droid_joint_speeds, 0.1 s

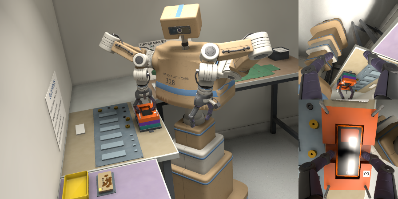R joints 128 10 -109 130 -63 32 67, 231 -158 78, -17 -17 -97, -77 64 2, 61, tips 0 -39 146, 0 38 146. L joints 143 43 -125 102 -73 44 -46, 376 289 183, -5 -24 -97, 97 -23 1, 68, tips 0 43 146, 0 -42 147. Torso joints 396. Base. Camera 1379 950 810, -67 -63 -39, -64 76 -12

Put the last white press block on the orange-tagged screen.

[0.03, 0.00, 0.02, -0.01, -0.01, 0.04, -0.01, 0.50, 0.000, 0.000, 0.000, 0.000, 0.000, 0.000, 0.00, 0.00, 0.00, 0.00, 0.00, 0.00, 0.00, 0.45, 0.000, 0.000, 0.000, 0.000, 0.000, 0.000, 0.000, 0.000, 0.000, 0.00]
